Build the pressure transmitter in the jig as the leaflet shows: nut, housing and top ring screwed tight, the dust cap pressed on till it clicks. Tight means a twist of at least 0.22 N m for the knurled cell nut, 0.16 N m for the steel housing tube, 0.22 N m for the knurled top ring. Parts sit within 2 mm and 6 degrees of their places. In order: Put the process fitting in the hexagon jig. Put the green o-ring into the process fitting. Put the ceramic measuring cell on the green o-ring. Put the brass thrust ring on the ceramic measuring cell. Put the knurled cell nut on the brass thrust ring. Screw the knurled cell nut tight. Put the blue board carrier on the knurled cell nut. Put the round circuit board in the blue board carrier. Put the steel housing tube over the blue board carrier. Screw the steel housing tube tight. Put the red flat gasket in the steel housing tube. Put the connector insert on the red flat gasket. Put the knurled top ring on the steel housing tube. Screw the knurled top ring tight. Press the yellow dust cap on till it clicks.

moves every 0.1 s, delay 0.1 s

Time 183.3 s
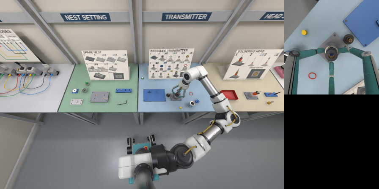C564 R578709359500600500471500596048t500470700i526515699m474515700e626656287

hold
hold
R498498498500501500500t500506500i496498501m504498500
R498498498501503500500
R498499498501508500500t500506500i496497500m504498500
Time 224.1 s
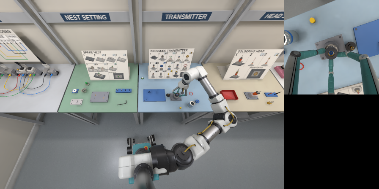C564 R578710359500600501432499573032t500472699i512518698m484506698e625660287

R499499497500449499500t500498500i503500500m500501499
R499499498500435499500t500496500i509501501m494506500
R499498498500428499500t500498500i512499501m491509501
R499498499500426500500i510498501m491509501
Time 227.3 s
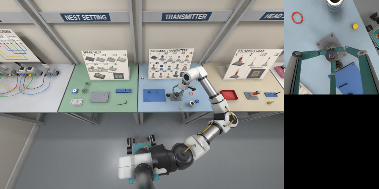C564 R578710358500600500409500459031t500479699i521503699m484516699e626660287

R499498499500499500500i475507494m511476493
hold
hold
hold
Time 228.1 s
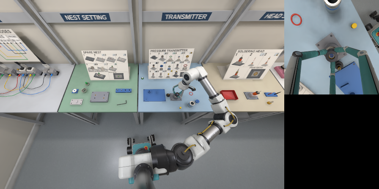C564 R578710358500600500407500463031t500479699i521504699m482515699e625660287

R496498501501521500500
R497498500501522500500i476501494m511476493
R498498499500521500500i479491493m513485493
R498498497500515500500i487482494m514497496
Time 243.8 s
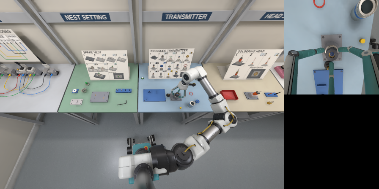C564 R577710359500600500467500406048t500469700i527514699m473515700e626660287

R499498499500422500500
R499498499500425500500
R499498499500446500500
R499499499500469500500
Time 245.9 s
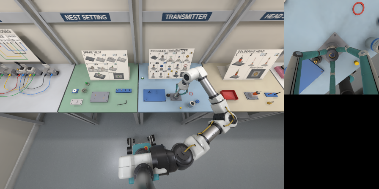C564 R578710359500600500521500402031t500480699i523507699m484514699e626660287

R500498498500520500500i473499493m513482494
R499498498500515500500i474501493m512480493
R498498498500511500500i473504493m512478493
R499498499500499500500
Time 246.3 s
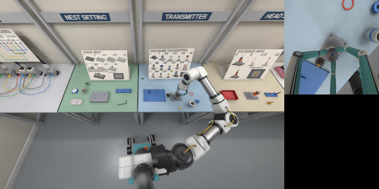C564 R578710358500600500498500400031t500479699i521507699m484516699e626659286

Ri474502493m511476493
hold
Ri476499493m511475493
hold
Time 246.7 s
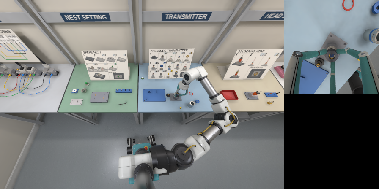C564 R578710358500600500503500400031t500479699i519511699m483515699e626659287

R498499499
R497499499500507500500
R497499499500513500500
R496498499500519500500
R497498498500521500500
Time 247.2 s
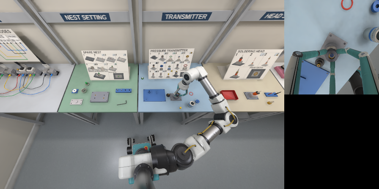C564 R578710359500600500495500400031t500480699i520511699m478506699e626659287

R497498497500522500500m518496495
R498498496500521500500t501511497i474496493m517506497
R497499495500516500500t501510497i474495492m516511498
R497499495t501509497m518510497
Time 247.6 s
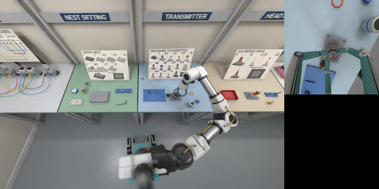C564 R578710359500600501472501404027t500484698i522510699m481497697e625659286

Rt501507498m520508496
R497500496499502500500t501506498m521508496
Ri473496492m522509495
hold
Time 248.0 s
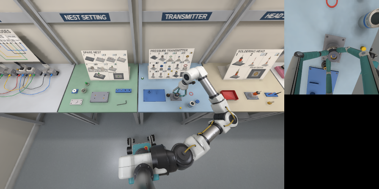C564 R578710359500600501467501406027t500484698i523509699m481499697e625659286

Rt501504499i473496492m523510495
Rm523510495
R498500495500503500500t501503499
R498500495500507500500t501504499
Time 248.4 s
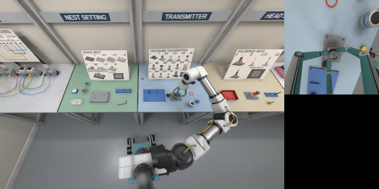C564 R577710359500600501466501406027t500484698i524509699m481500697e625659287

R498500495499511500500t501503499
R498500495499512500500t501503499i472497492
R498500495499510500500t501503499i471498492
Rt501503499i471499492m523507495
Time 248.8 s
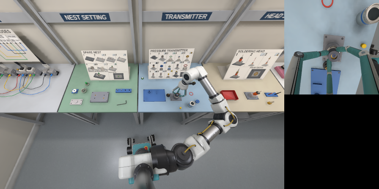C564 R577710359500600501456501410027t500484698i524507699m481502697e625659286

Rt501503500
Rt501503500m523506495
Rt501503499
Rt501503499i471500492
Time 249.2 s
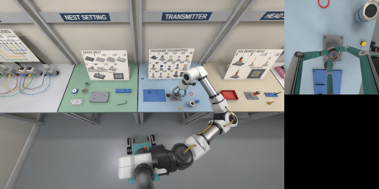C564 R578710359500600501453501412028t500483698i524507699m481503698e625659286

R498500496499501500500t501504499
R498500496499505500500t501504499
R498500496499509500500t501504499
R498500496499512500500t501503499
R497500496500511500500t501503499
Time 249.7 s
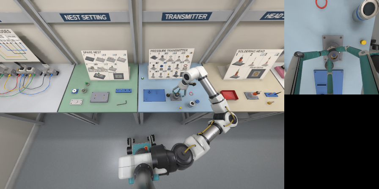C564 R578710359500600501446500416028t500484698i524506699m481504698e625659287

Rt501504499m523504494
Rt501504499
R497500496499502500500t501504499m522502494
Rt501504499i470502492
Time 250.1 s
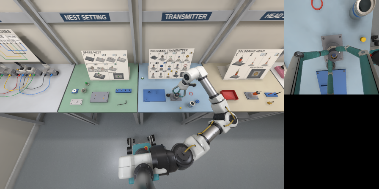C564 R578710359500600501441501420028t500483698i525506699m481505698e625659286

Rt501504499
Rt501504499
R497500496499503500500t501504499
R497500496499507500500t501504499
R497500496499510500500t501504499
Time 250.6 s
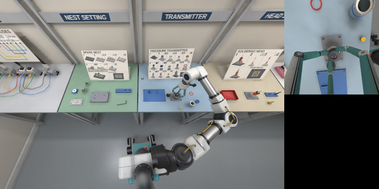C564 R578710359500600501439500421028t500484698i524506699m481506698e625660287

R497500496500512499500t501503499
R496500496500510499500t501503499
Rt501503499
Rt501504499m522499494
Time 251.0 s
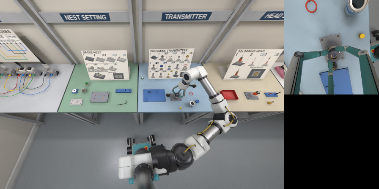C564 R578710359500600501430501429028t500483698i524504699m481508698e625660287

Rt501504499
Rt501504499
Rt501504499i471505493
Rt501504499
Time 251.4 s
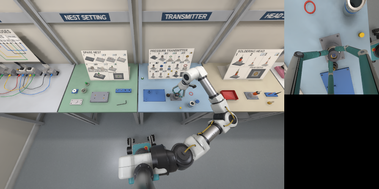C564 R578710359500600501429501430028t500483698i524503699m481508698e625660287

R497500496499501500500t501504499
R497500496499505500500t501504499
R496500496499509500500t501504499
R496500496499512500500t501504499
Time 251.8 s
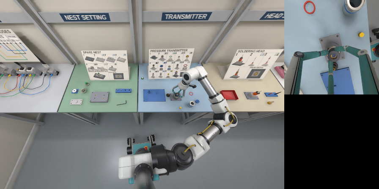C564 R578710359500600501427501432028t500483698i523503699m480508698e625660287

R496500497500512500500t501504499m522497494
Rt501504499
Rt501504499
Rt501504499i471508493m521495494
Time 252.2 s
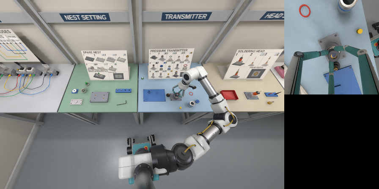C564 R578710359500600501420501440028t500483698i524501699m481510698e625660287

Rt501504499
Rt501504499
Rt501504499
Rt501503499i474508494m519495495
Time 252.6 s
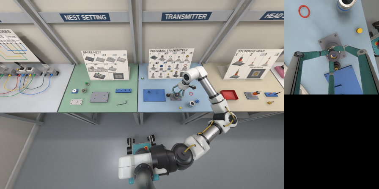C564 R578710359500600501419501441028t500483698i523501698m481510699e625660287

Rt501501500i477509496m516496496
Rt501500500i480509497m514497497
Ri482510497m512497497
R496500497499500500500t501500500i483510498m511498498
Ri485510498m510498498
hold
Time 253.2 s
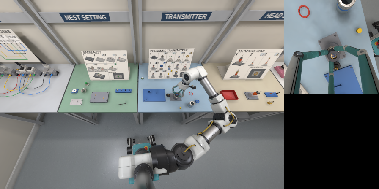C564 R577710359500600501419501441030t500482699i523501699m480510699e625660287

Rt501500500i486510498m510499498
hold
Ri487510498m509499498
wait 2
R499498499500500500500
Ri487509499
